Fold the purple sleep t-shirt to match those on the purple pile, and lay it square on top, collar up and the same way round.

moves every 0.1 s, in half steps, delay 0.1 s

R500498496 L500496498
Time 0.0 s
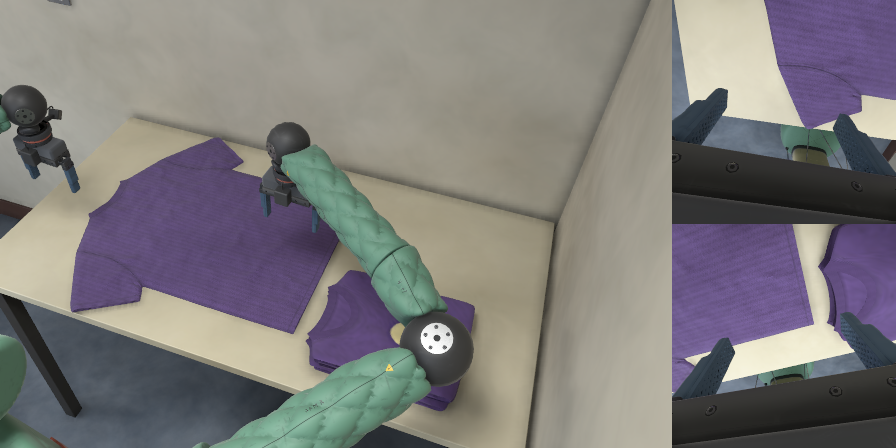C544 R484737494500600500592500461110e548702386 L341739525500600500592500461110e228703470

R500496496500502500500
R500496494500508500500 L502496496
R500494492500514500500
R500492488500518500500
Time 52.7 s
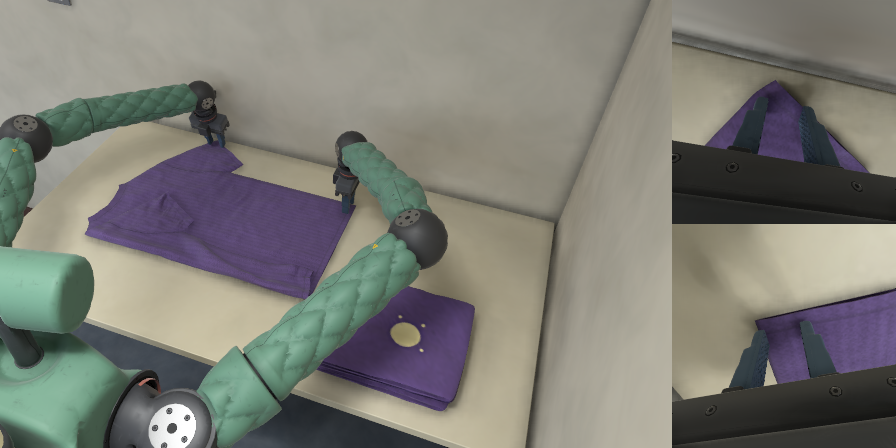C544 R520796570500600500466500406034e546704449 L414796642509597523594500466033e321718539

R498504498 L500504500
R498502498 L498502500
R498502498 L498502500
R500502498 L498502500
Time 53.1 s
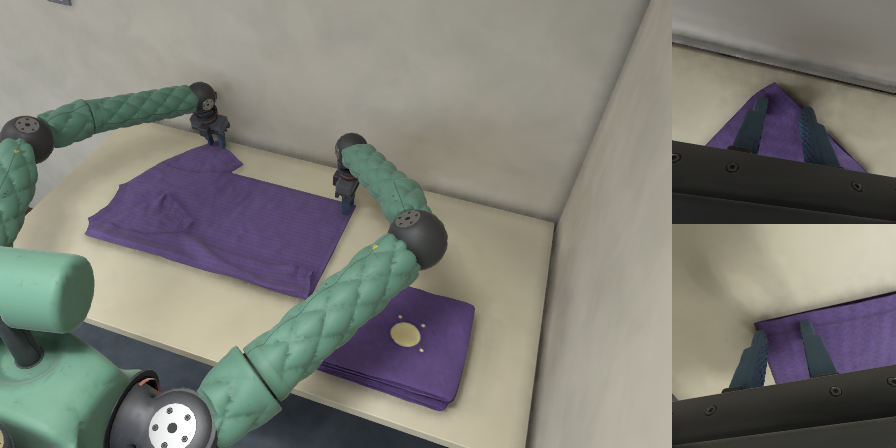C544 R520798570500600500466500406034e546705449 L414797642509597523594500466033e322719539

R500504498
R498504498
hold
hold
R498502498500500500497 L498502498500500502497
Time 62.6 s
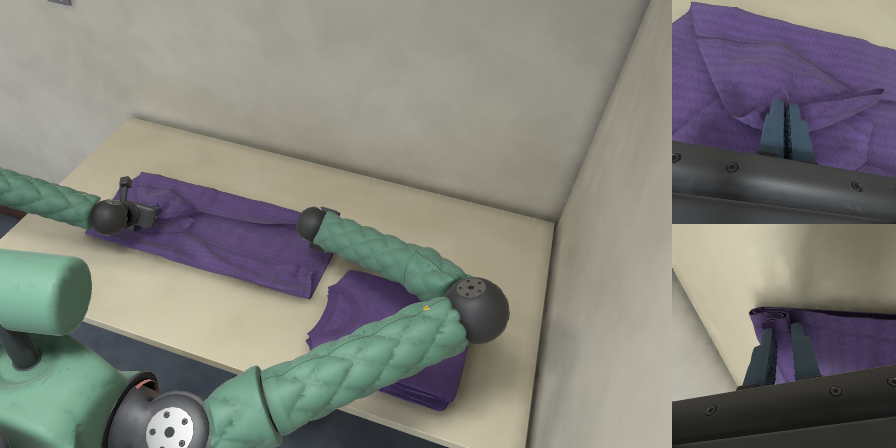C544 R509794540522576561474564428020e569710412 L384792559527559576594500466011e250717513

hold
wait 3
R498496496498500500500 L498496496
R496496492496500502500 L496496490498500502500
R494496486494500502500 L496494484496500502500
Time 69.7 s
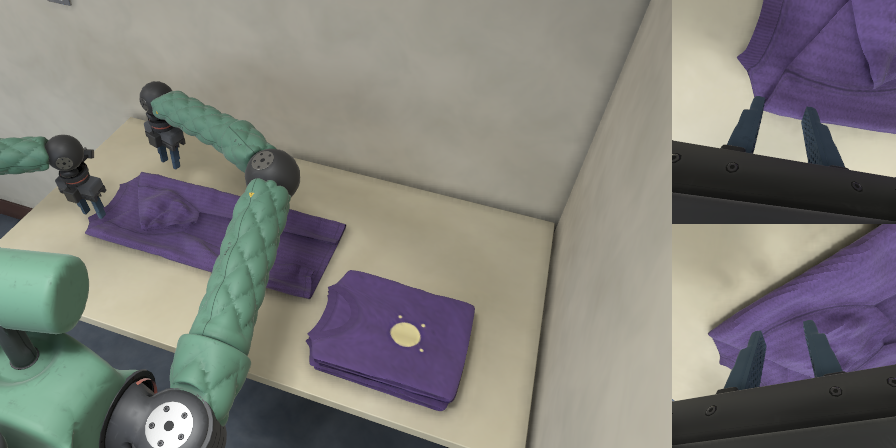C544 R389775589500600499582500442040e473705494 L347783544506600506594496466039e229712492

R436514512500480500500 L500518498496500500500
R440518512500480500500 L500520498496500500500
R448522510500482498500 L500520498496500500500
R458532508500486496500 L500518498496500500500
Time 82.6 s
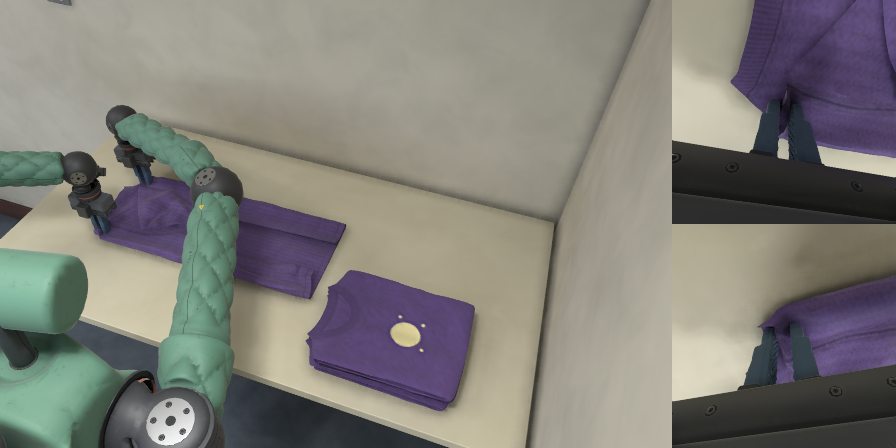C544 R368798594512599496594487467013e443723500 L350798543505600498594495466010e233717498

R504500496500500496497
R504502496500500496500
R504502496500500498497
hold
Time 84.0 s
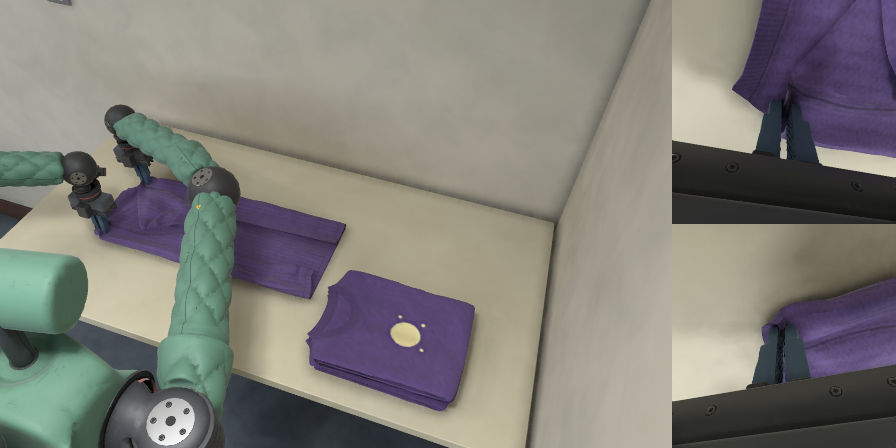C544 R368798594515599495593484467003e441722500 L350798543505600498594495466007e233717498

hold
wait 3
R498502498 L496502498
R494502500502500502500 L492500500
R488500502504500506500 L486500502500500502500
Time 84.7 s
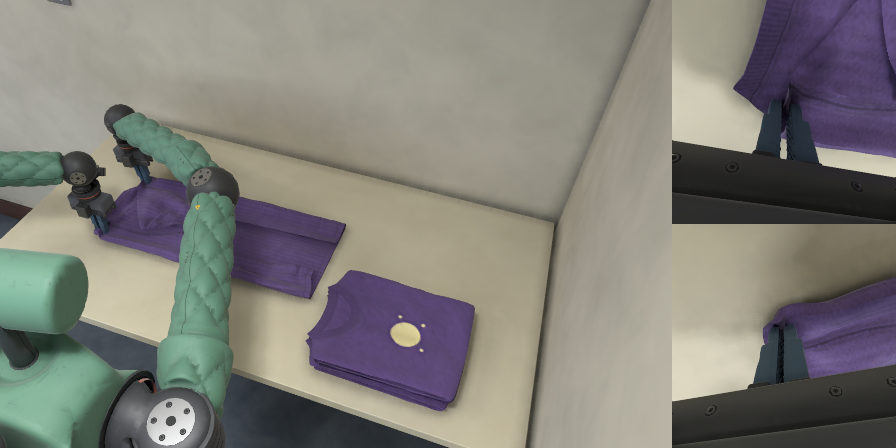C544 R368798594515599494593484467003e440723500 L349798543505600498594495466007e233717497

R484498504504502508500 L482498504500500504500
R482498504504502508500 L480496504
R480498506502500506500 L478496506500500504500
R480496504502500506500 L480494506502500504500
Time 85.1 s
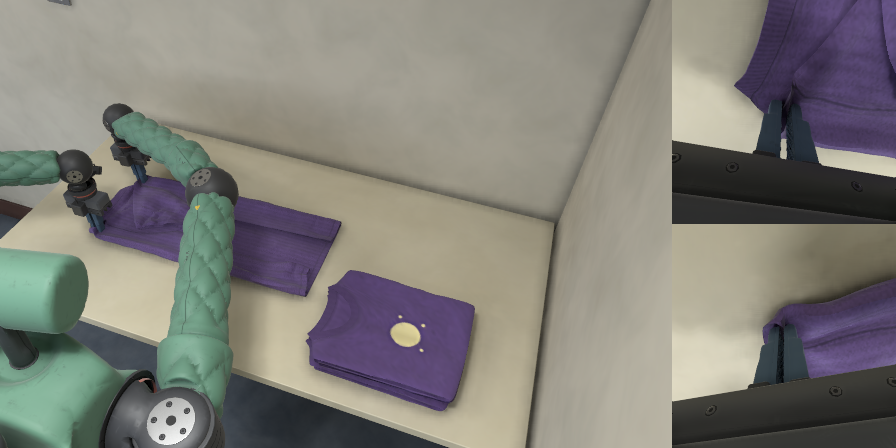C544 R364797596510599497594489466003e440723500 L345798545503600498594496466007e231718496

R478496504504500508500 L480494504502500504500
R480494504504500508500 L480494504
R482494504504502506500 L482494504500500504500
R486496502502502506500 L486494504
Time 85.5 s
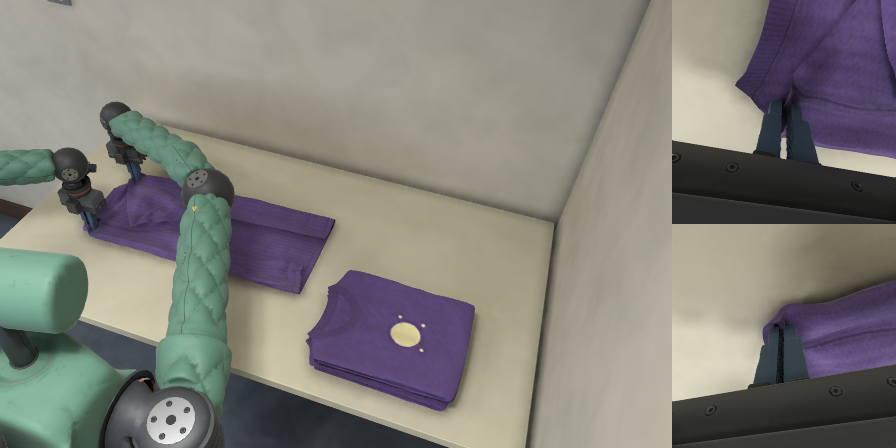C544 R360797597506600498594494466003e437724500 L341797546501600499594498466007e229719493

R490496500 L490494502502500502500
R498490500502500506500 L498488500
R502484498504500508500 L502482496502500502500
R510478496504500508500 L508478496e512486510
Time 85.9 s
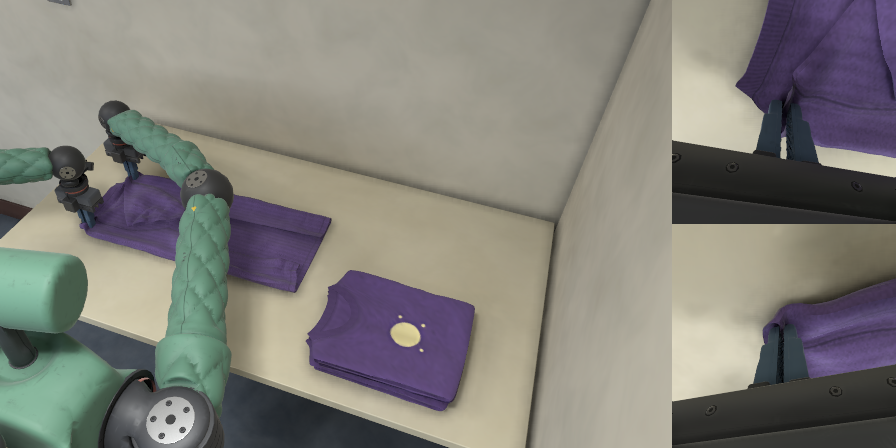C544 R358796598502600500594498466003e437725500 L339796547500600500594500466007e228719492

R510474492502500506500 L510474494500500504500
R514466492502500504500 L514466494500500504500
R516462492502500504500 L516462492502500504500
R520456490502500504500 L520458490502500504500
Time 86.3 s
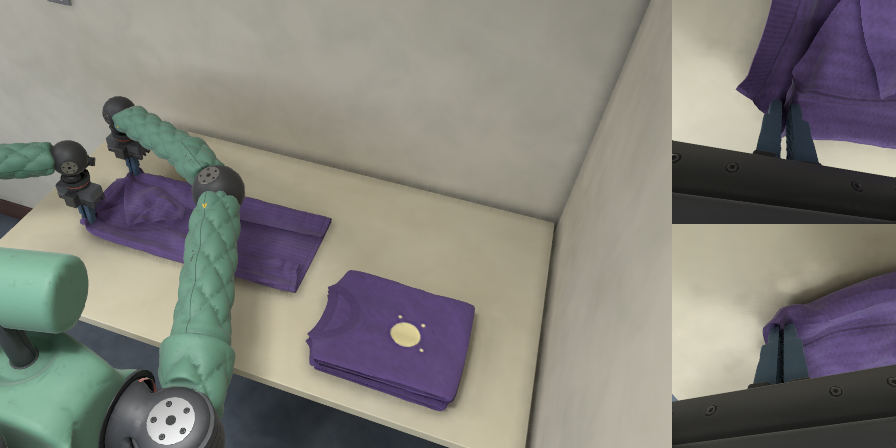C544 R360790597498600501594503466003e443722500 L341790546498600500594502466007e230716493

R526454488502500506500 L524456488502500506500
R530452486502500506500 L530452488502500506500
R536448486502500506500 L536448488502500506500e532470526
R538444484502500506500 L538446486502500508500e538462528
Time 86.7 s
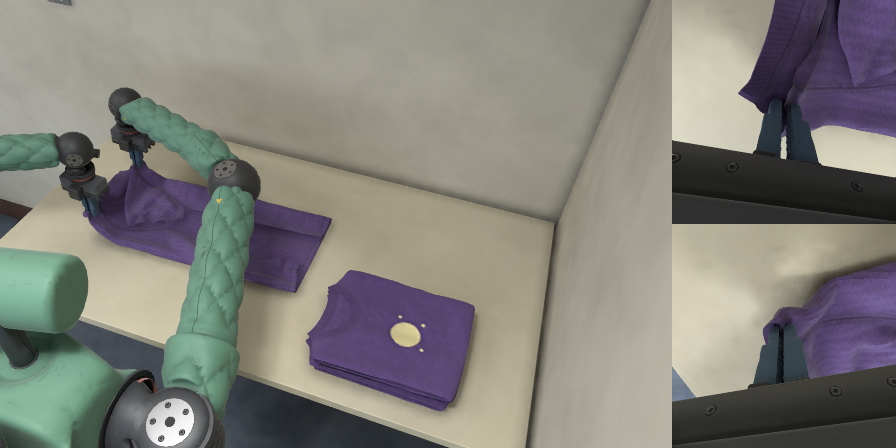C544 R365781595494600503594507466003e453716499 L347781544494600502594506466007e233711496

R538446484502500508500 L538446482502502508500e538462526
R540446484502500508500 L540446482502500506500e540464526
R542446482502500508500 L542446484502500506500
R542450482502500506500 L544448484502500508500
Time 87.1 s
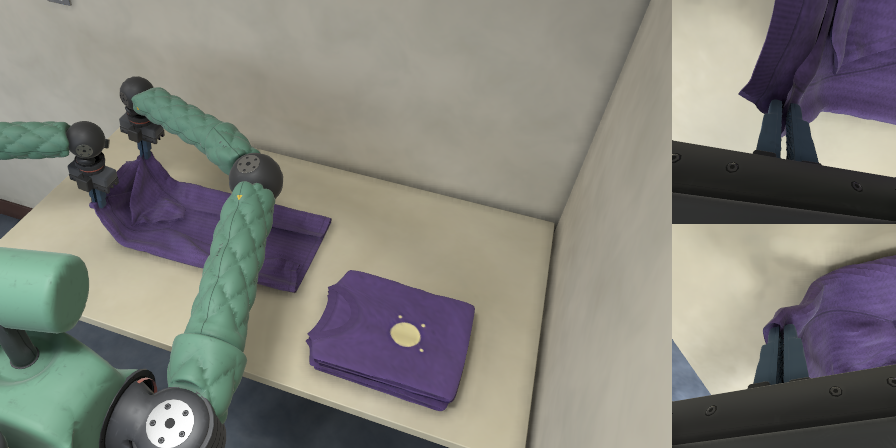C544 R374770592489599505593512466003e465710497 L355770541489599503593512466007e241703501

R544450482502500506500 L546450482502500508500
R546450480502500508500 L544452482502500506500
R548450480502500508500e544488486 L544452482504500506500e550462522
R548452480502500508500 L548452480504500508500e554456522
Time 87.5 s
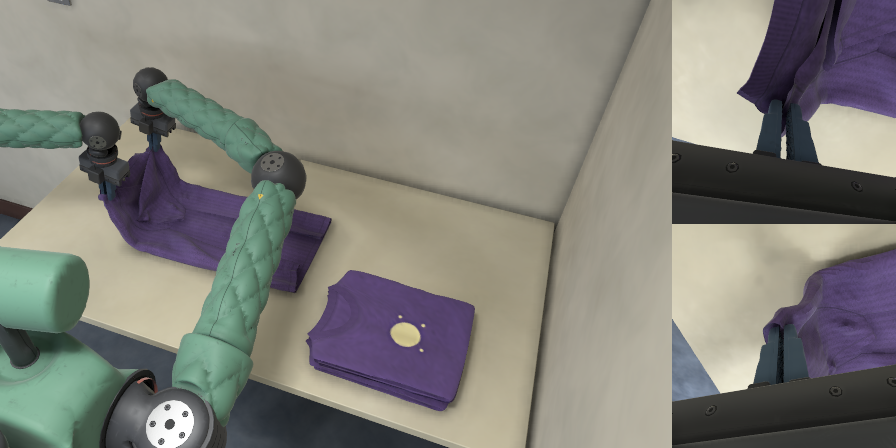C544 R383760589484598506593518466003e478705493 L364760538484599505593517466007e250694506

R546454480502500506500 L548452480502500508500e558462524
R550454480502500506500 L550454480502500506500e558464522
R550454482502500506500 L550456482502500506500
R550458480502500508500 L550456480502500508500
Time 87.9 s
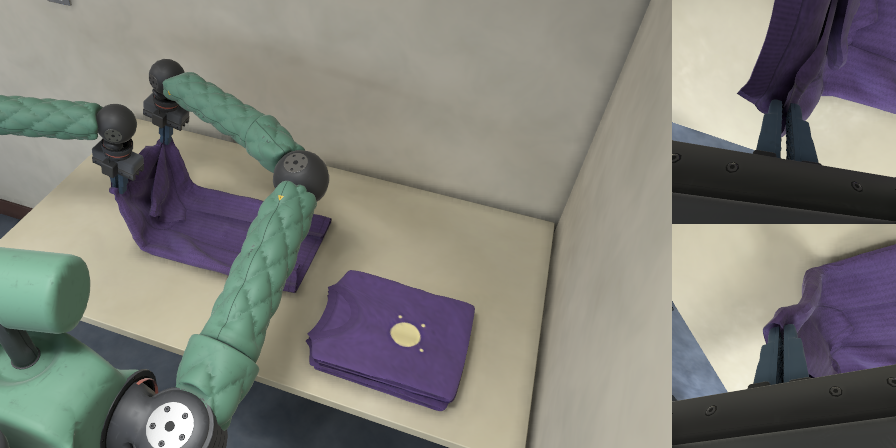C544 R393751585479597508592522467003e490701488 L374751534479597507592522467007e261685509

R550458480502500508500 L550458480502500508500
R552458478502500508500 L552460480502500506500
R552460478502500506500 L552460478502500506500e564466514
R554462478502500506500 L552462478504500506500e568464512
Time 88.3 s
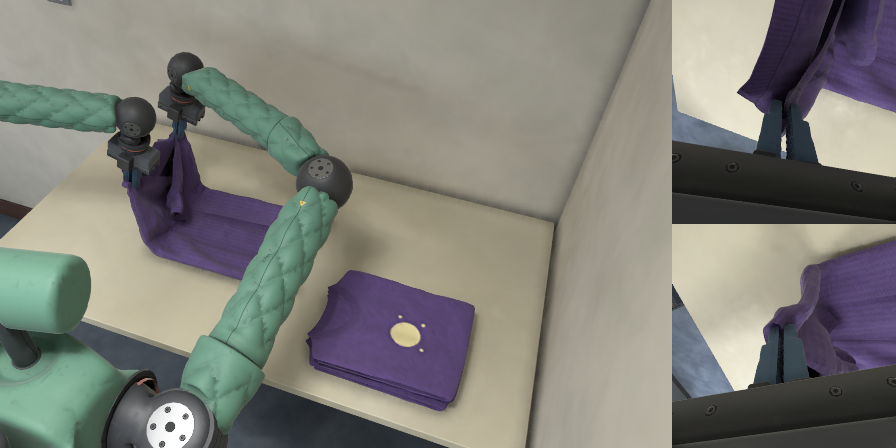C544 R404743581474596510590528467003e502699482 L385743531474596509590527467007e274676512

R554462478504500508500 L554464478504500508500e570468514
R556464478504500508500 L556466478502500508500e572474514
R556468478502500506500 L558468478502500508500e574474512
R556472478502500506500 L558470478502500506500e574476510
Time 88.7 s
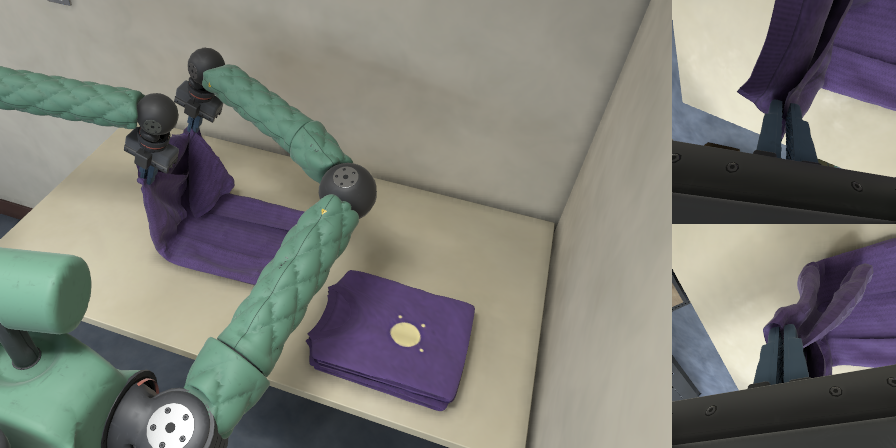C544 R415736577469594512589533468003e513698476 L397736526469594511589533468006e287668513

R558474476502500508500 L558474476502500506500e576478510
R562486476502500508500 L560488476502500506500e580484512
R562502476502500506500 L560502476504500506500
R560512478502500506500 L560512476504500508500
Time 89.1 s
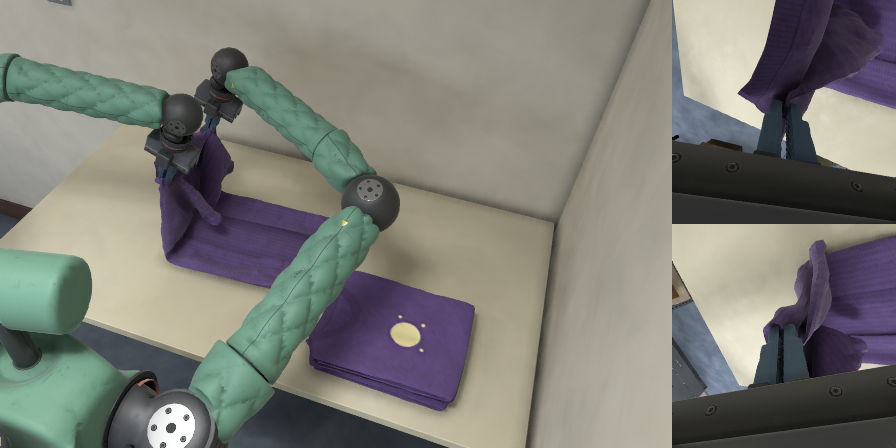C544 R428733572464592513587538468003e524699468 L409732522464593512587538468006e302661514

R558518476502500508500e550536470 L560518478502500508500
R558524476502500508500e548536470 L558524478502500506500
R556526478502500508500e546536468 L556526476502500506500
R554528478502500506500e542538470 L554528476502500506500
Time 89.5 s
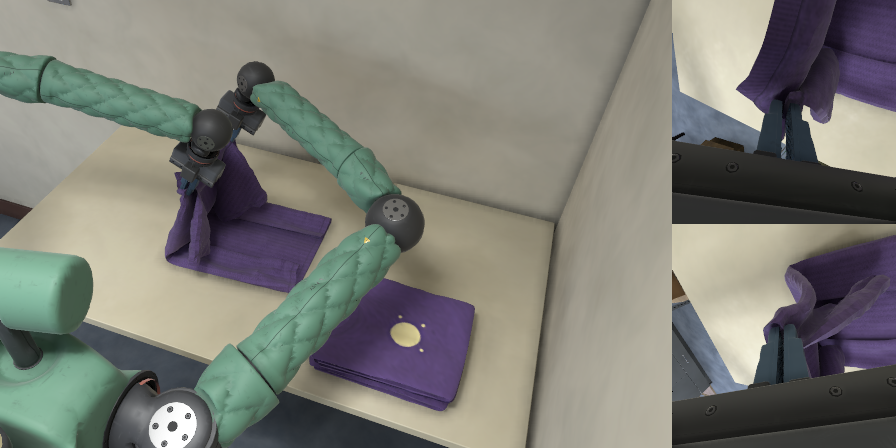C544 R440737568460590515585543469003e536705460 L422737518460590514585543469006e319660515

R554528478502500506500 L552530478504500506500
R550532480502500506500 L550532480504500506500
R550532480504500506500 L550534480502500506500
R550534480502500506500 L550534480502500506500e582518506
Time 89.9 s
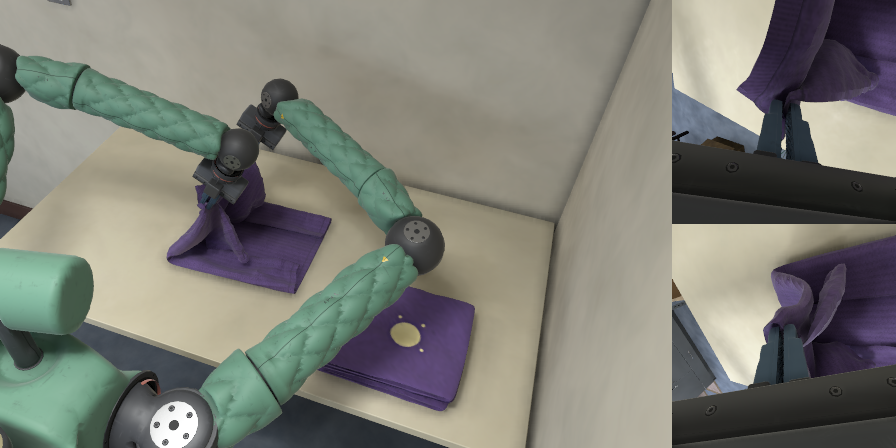C544 R452744564455588517583548470003e546711452 L433744513455588516583548470006e335660516

R550536480502500504500 L548534480e578520504
R546536480 L546536480e570526508
R546538482500500500500 L546538480500500500500e566532510
R544538484 L544538482e566534508
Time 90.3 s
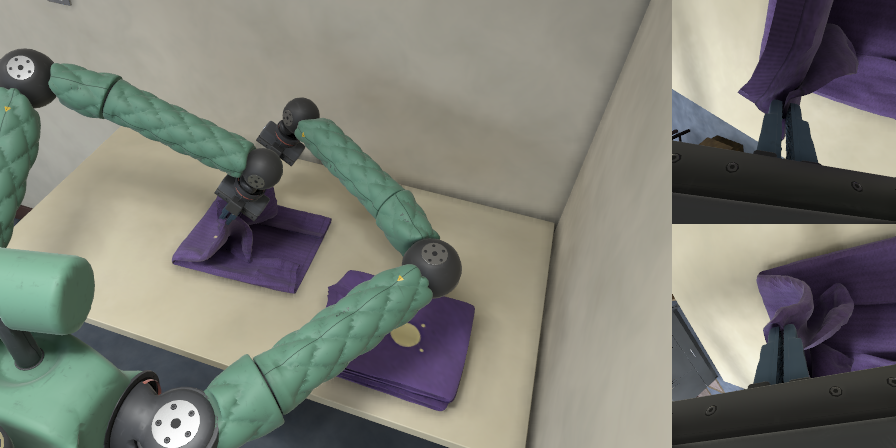C544 R463753559453587518581550471003e554718444 L444752509453587517581550470006e350663517

R544540482 L544540482e564536506
R544540482 L544542482e562536506
R542540482 L542542482
R542542484 L540544482
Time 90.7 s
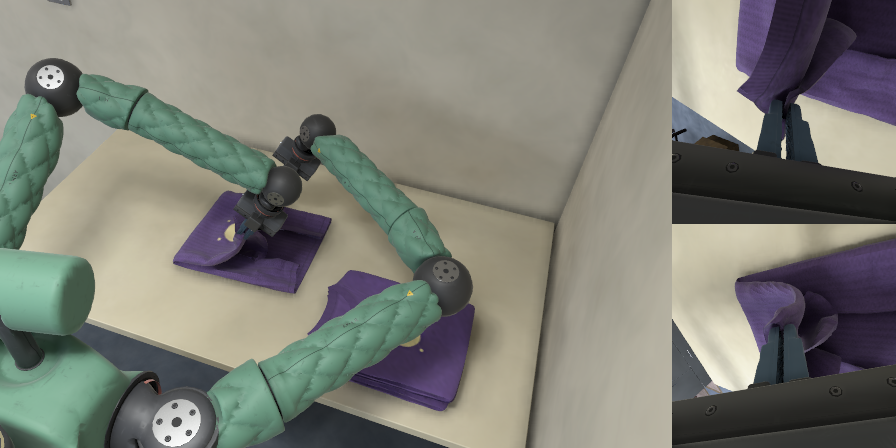C544 R473762556453587518581550470003e559723437 L454761505452586516581550470006e362668517

R540546484 L540544482
R540546484e514528480 L540546484
R536542484e512526482 L536544484
R522526490e506520492 L522526490
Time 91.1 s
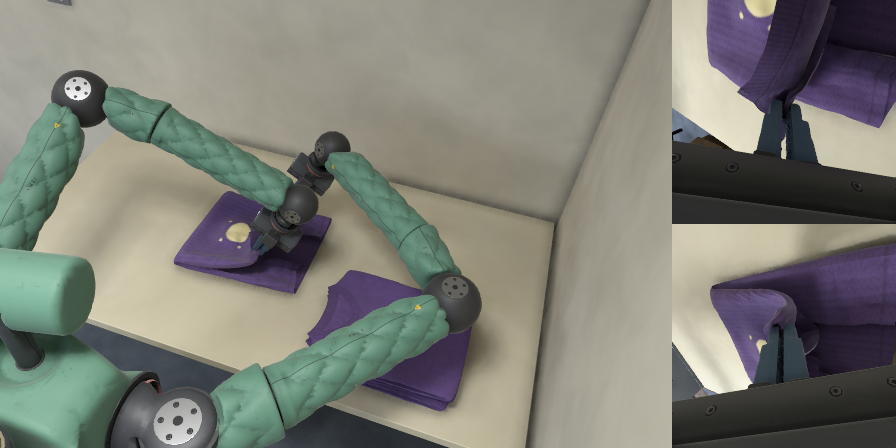C544 R482772553453587517581550470003e563728431 L463772502452586516581550470006e373674517

R506508496 L506508494
hold
L496496498
hold
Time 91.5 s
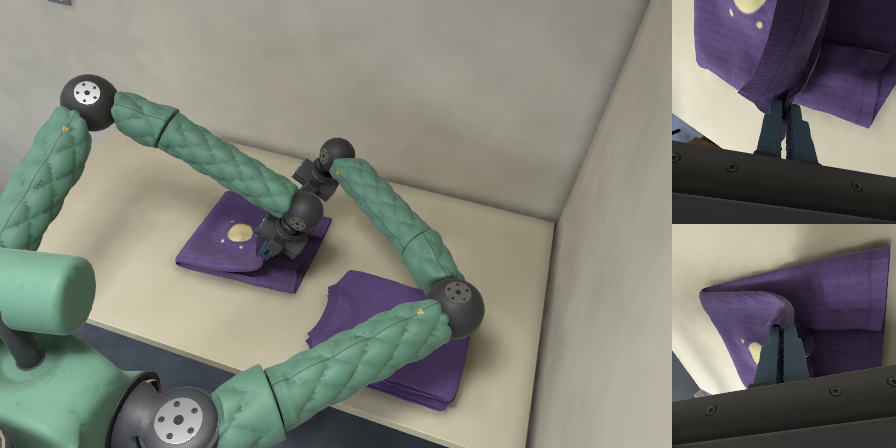C544 R484775552453587517581550470003e564730429 L465774501453587516581550470006e377676517

hold
hold
R496496500
hold
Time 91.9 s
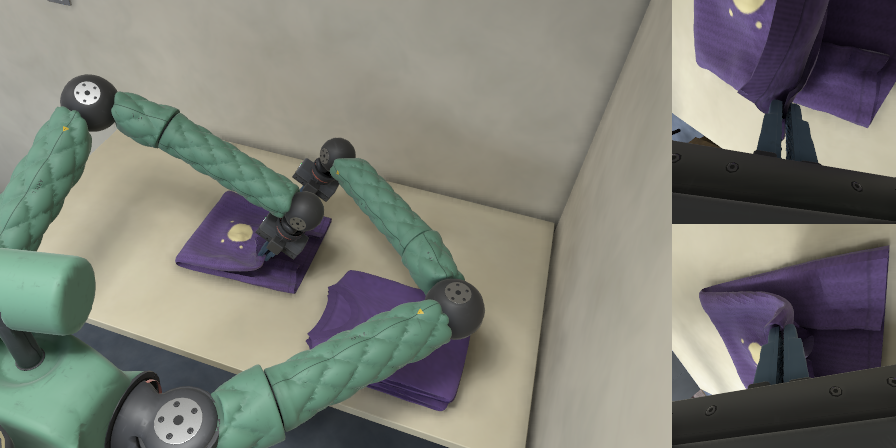C544 R484775552453587517581550470003e564730429 L465774501453587517581550470006e377676517

hold
hold
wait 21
R500502498 L500502498
R504506498500500502500 L504506498
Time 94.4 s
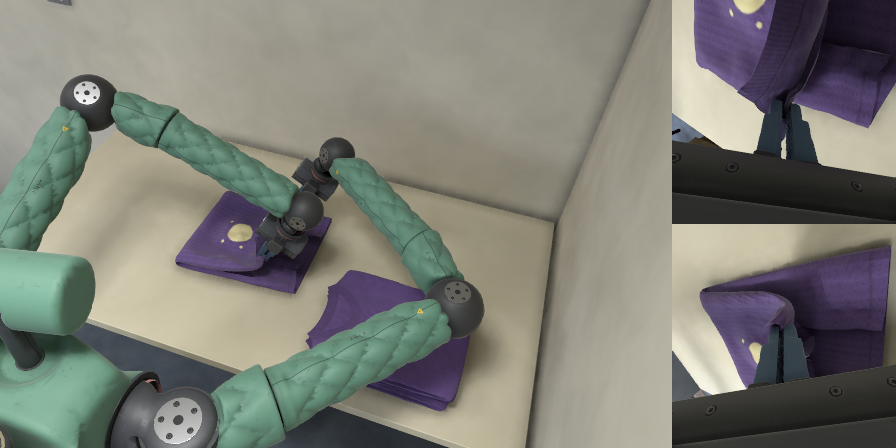C544 R484775552453587517581550470003e564730429 L465774501453587517581550470006e377676517

R510512498 L510514498502500502500
R514518498502500502500 L514518498
R516524498502498502500 L516524496502500502500
R516524498502498502500 L514526498502500502500
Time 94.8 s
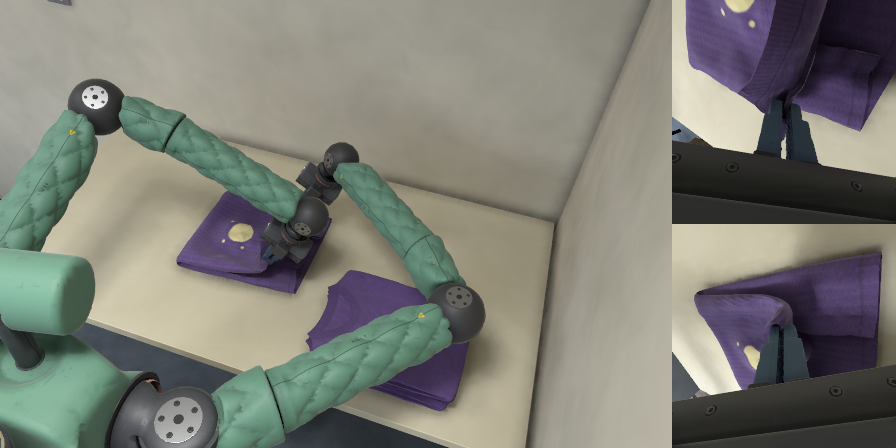C544 R486778552452586518581551471003e565732428 L468778501452586517581551471006e380679516

R514524500502500502500 L514526498502500502500e538528496
R514524498500500504500 L514524498502500502500e538526494
R514526498500500504500 L514526498502500504500e536530496
R512524498502500504500 L512526498e536534498
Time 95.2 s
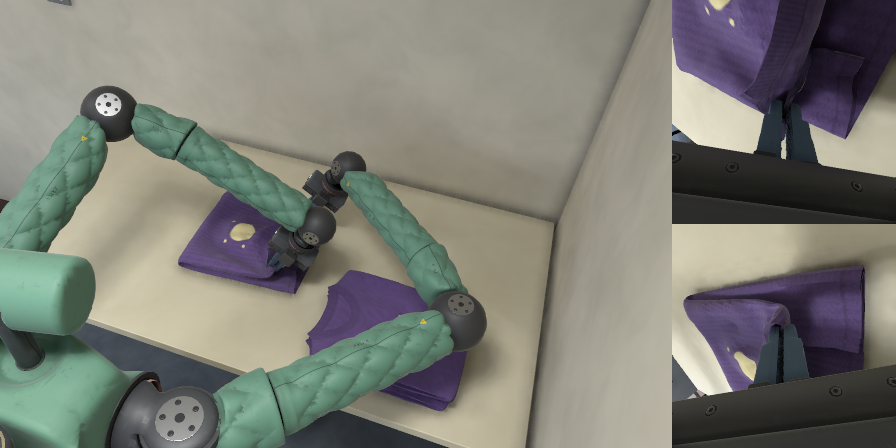C544 R490784552449584518580554472003e566736426 L471784501450585518580553472006e386682515

R510524498 L510524498500500504500e532532498
R508522498502500502500 L508524498
R506514500 L506518498502500502500
R504508500500500502500 L502510498
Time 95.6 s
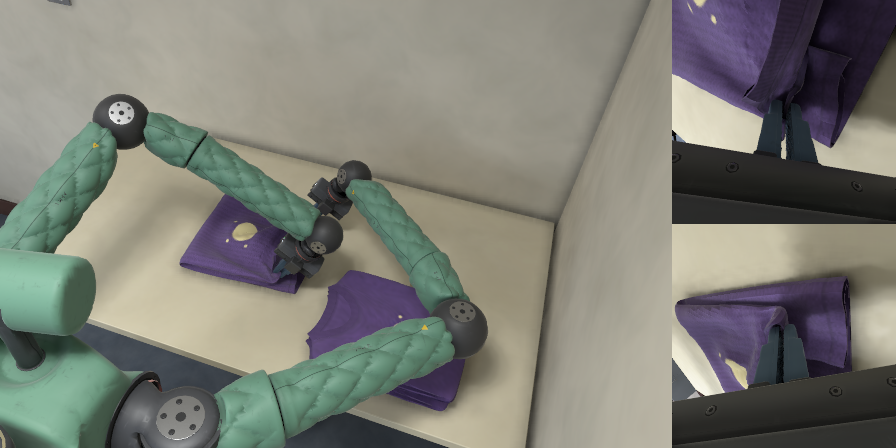C544 R492790552448583519578556472003e567739424 L474790501448583519578555472006e391686515

R500504498 L500502498
R498500498
hold
hold
hold
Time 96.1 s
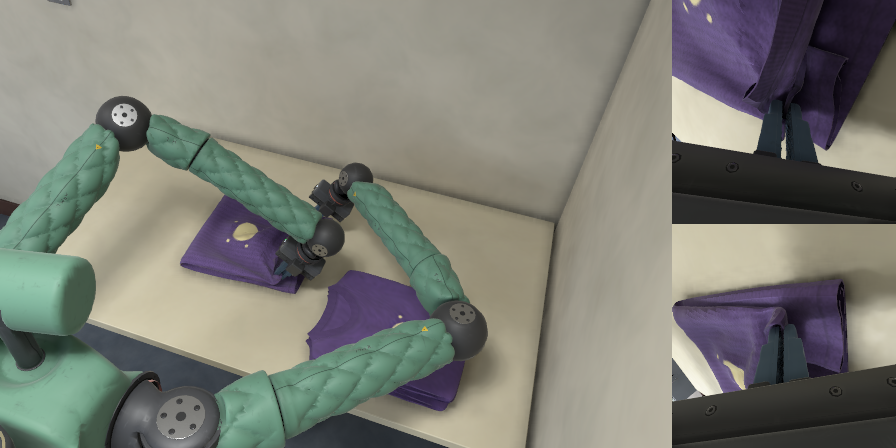C544 R493791552447583519578556472003e567741424 L475791501447583519578556472006e393687514

hold
L496498498
L494498498
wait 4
R498496500500500500519 L498498500500500500518
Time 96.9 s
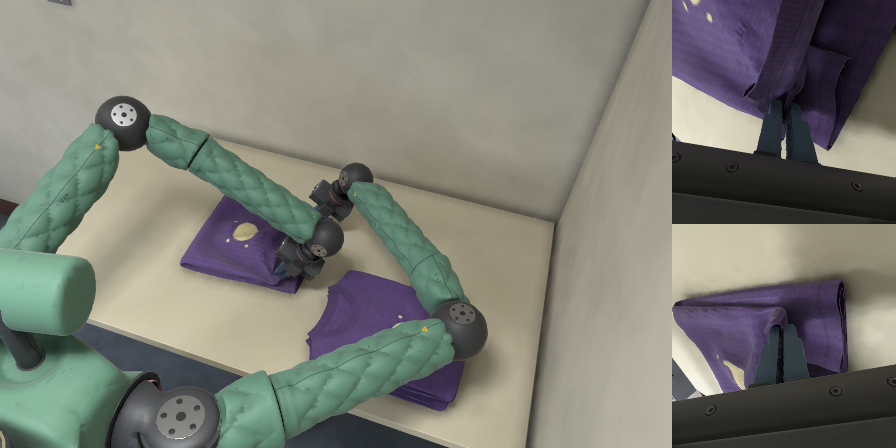C544 R493791552447583519578556472003e567741424 L474791501448583519578556472006e393687514

hold
hold
L498496498
hold
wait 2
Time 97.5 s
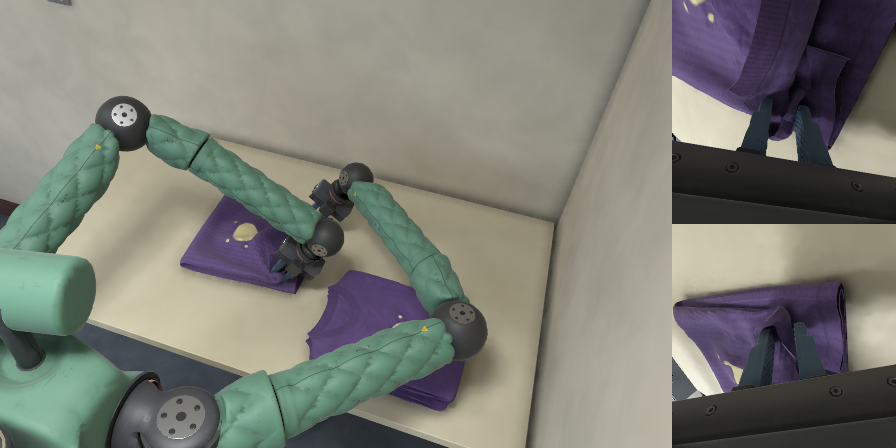C544 R493791552447583519578556472022e567741424 L474791501447583519578556472024e393687514

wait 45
R498496498
R500496496500500498500 L500498498498500498500
R504498496500502494500 L504498496498500494500
R506498496498502492500 L506498496498500492500
R508498496496500490500 L508498496496500490500
R512498494496500486500e494486514 L512500494496500488500
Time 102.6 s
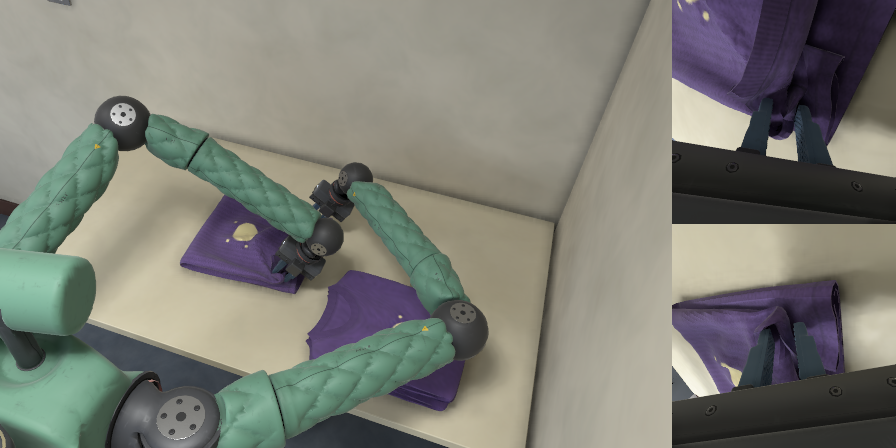C544 R494791551450584519579553471022e567740423 L475791500450585518580553471024e392688515

R516498492494500484500e494484512 L516500494494500486500
R520496490494500482500e494486512 L522500490494500482500
R522500488494500482500e494488512 L524500490494500482500
R526498488494500484500e494488512 L526500488494500484500
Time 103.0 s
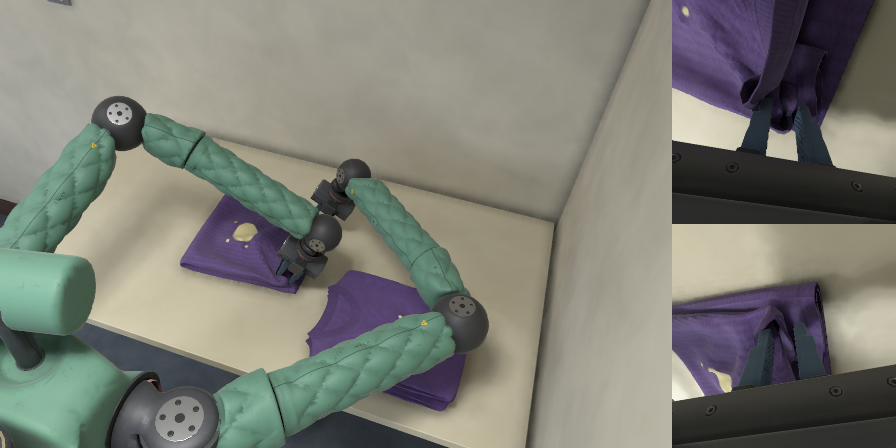C544 R498792550459590515585543469022e567735424 L479792499459590515585544469024e389689517

R530500486494500484500 L530500488494500484500
R532500488496500484500 L532500486496500484500
R532498488496500484500 L532498486496500484500
R530498486494500486500 L530498488494500486500
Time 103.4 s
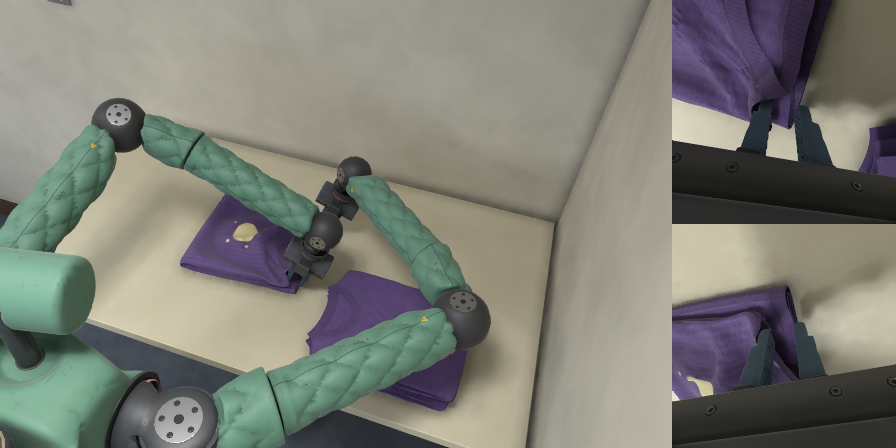C544 R504792548470595512589532468022e567732424 L486792497470595511589532468024e388692519

R528494488494502486500 L528496488494500484500e506522504
R526486490494500484500 L526488488494500484500
R522478490494500484500 L522478488494500484500
R514470492494500484500e490476516 L516470494494500484500
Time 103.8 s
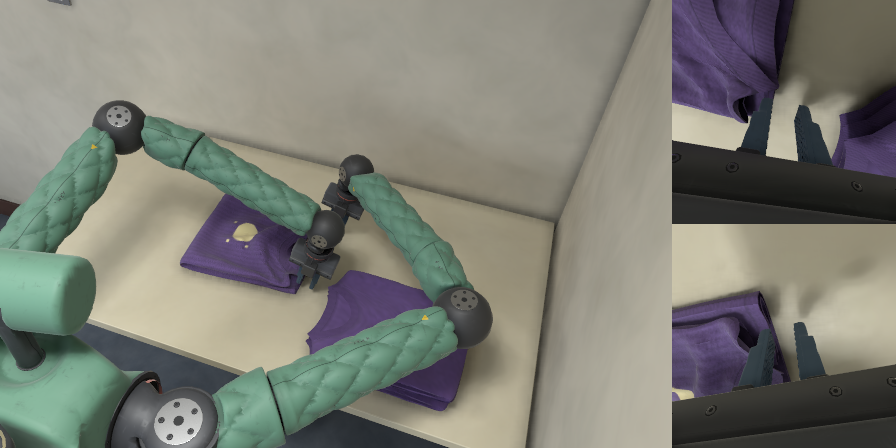C544 R511792546480598508592522467022e567729423 L492792494480598507592521467024e388693520

R506468494496500486500 L506470496496500486500
R498464498496500486500 L500466498496500486500
R496464500496500486500 L496464500496500488500
R492464502496500488500 L492464500496500490500
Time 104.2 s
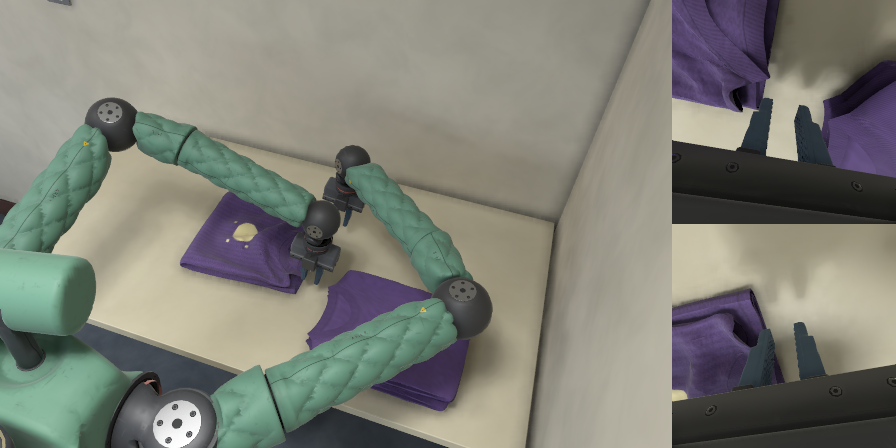C544 R513786544490599504593511466022e566723425 L494786494490599503593510466024e383693522

R490464500496500490500 L490464502496500490500e478500510
R488468500496500492500 L490468502498500492500
R488472502498500494500 L490472502498500494500
R490478502498500496500 L490478500498500494500
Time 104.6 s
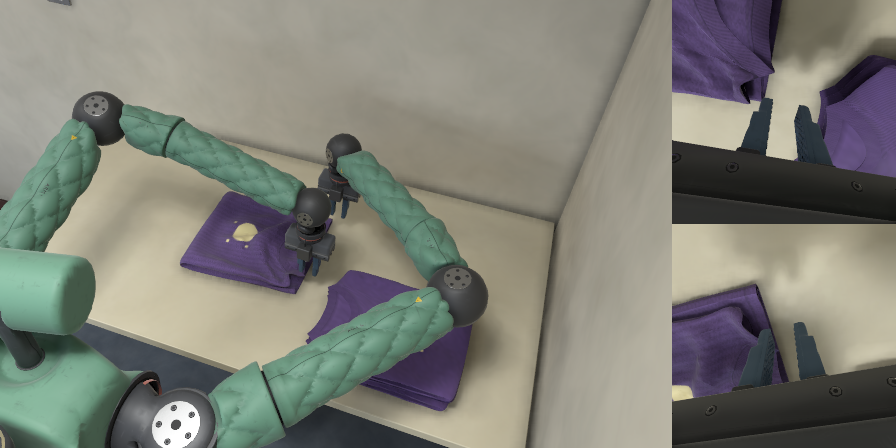C544 R511779545498600501594503466022e563719428 L493779494497600501594503466024e376690524

R492482502498500496500 L492482500
L494490500
hold
hold
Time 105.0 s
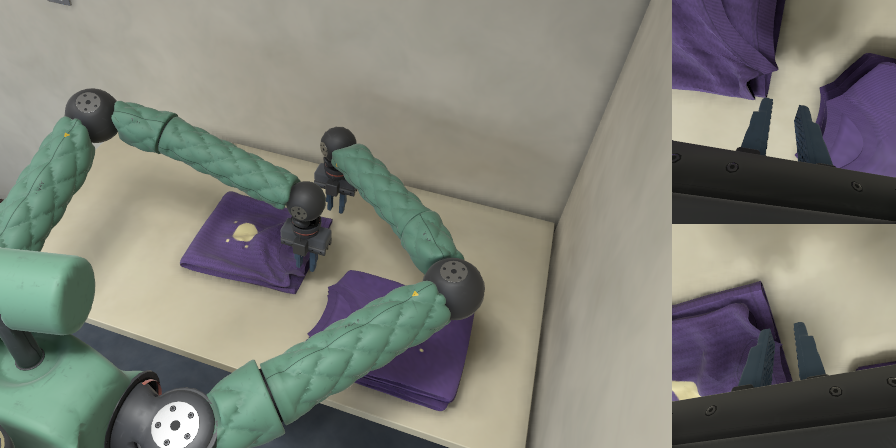C544 R510776546500600500594500466022e562717430 L492776495500600500594500466024e373690525

R498496498
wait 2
R496496498
R496496498
hold
